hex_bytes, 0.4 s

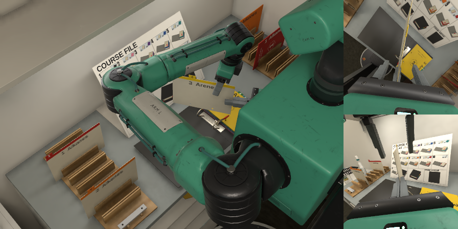R 191 1055 864, -96 10 26, 26 0 96, 0. L 152 981 876, -17 98 5, 27 0 96, 67. Base. Camera 2086, 0 79 61, 100 0 0

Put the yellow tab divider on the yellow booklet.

77D9336EF741867ABBFEF8427FC693800800800012800800800
